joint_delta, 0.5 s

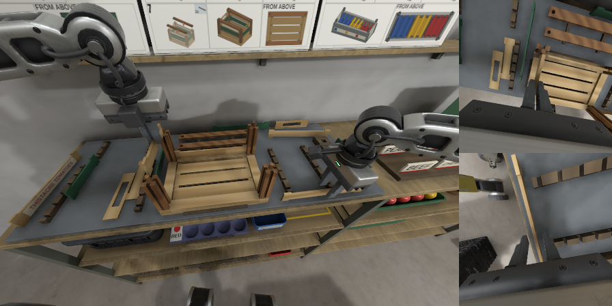R joints 95 61 -105 118 -93 80 -46, 383 -250 55, 0 -1 -100, 98 21 0, 29. L joints 112 55 -98 119 -83 91 75, 402 216 188, 15 3 -99, 21 -98 0, 5. Torso joints 412. Base. Camera 122 7 428, 71 6 -70, 8 -100 0

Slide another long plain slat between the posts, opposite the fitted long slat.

R478497491495478480502471 L491506495516474485509495 B500500500
